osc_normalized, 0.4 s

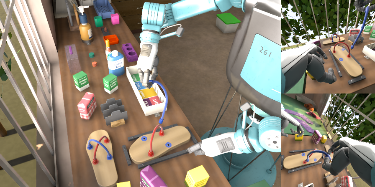R 499 -198 235, -7 14 -99, 87 49 1, 2, tips 18 34 106, 19 57 108, 7 45 62. L 456 15 109, -10 -54 -84, -98 18 1, 24, tips 16 -20 106, 16 -73 108, 7 -44 74. Base. Camera 824 225 707, -40 -60 -69, -83 56 0

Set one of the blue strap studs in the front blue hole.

[-0.005, 0.095, -0.201, 0.159, 0.082, -0.199, 1.00, 0.000, 0.000, 0.000, 0.000, 0.000, 0.000, 0.000, 0.000, 0.000, 0.029, -0.190, -0.066, 0.000, 0.000, 0.000, 0.51, 0.000, 0.000, 0.000, 0.000, 0.000, 0.000, 0.000, 0.000, 0.000, 0.000, 0.000, 0.000]
